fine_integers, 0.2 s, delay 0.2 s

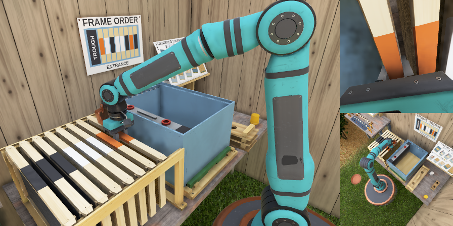R 664 146 226, 0 0 -100, 14 99 0, 27. Base. Camera 95 644 716, 50 -75 -44, -83 -55 -1
66365,14588,22563,-2164,-31338,-2,2695,0,0,0

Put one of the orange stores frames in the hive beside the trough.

66357,14483,22986,-2163,-31265,806,1553,-3,-9,-5
